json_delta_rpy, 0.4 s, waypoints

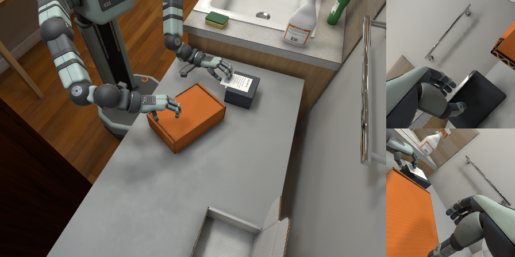R 701 -238 153, 28 32 -91, 59 69 42, 64, tips 7 -11 102, 18 65 105, 3 66 105, -10 63 102. L 697 76 74, 74 18 -65, -63 -16 -76, 31, tips 12 -18 104, 18 -61 105, 3 -61 105, -10 -61 102. Base. Camera 1063 -526 773, -36 40 -84, 74 67 0

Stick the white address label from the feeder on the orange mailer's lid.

{"right": {"position": {"x": 0.1, "y": -0.1, "z": -0.4}, "rotation": {"roll": 0.2, "pitch": 0.1, "yaw": -0.2}, "thumb": {"thumb_x": 0.2, "thumb_y": 0.6, "thumb_z": -0.3}, "index": {"index_x": 0.5, "index_y": 0.5, "index_z": 0.6}, "middle": {"middle_x": 0.0, "middle_y": -0.2, "middle_z": 0.0}, "ring": {"ring_x": 0.0, "ring_y": -0.1, "ring_z": 0.0}}, "left": {"position": {"x": 0.1, "y": 0.4, "z": 0.0}, "grip": 0.27, "thumb": {"thumb_x": 0.0, "thumb_y": -5.0, "thumb_z": 0.0}, "index": {"index_x": 0.0, "index_y": 6.0, "index_z": 0.0}, "middle": {"middle_x": 0.0, "middle_y": 5.0, "middle_z": 0.0}, "ring": {"ring_x": 0.0, "ring_y": 6.0, "ring_z": 0.0}}, "base": {"forward": -0.2, "left": 0.1, "turn_left": 0.0}}
